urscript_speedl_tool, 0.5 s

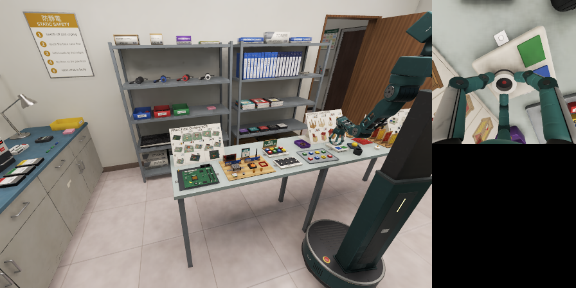R 1071 764 1457, -1 100 0, -66 0 -75, 41, tips 0 -28 152, 25 15 152, -25 14 152. Base. Camera 810, -1 46 89, 100 2 0

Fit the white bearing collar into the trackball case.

speedl(in_tool([0.000, -0.001, 0.001, 0.00, 0.00, 0.00]), a=5)
rq_move(179)
set_thumb([0.000, -0.025, 0.007])
set_index([0.031, 0.019, 0.011])
set_middle([-0.031, 0.017, 0.011])
set_base([0.000, 0.000, 0.000])
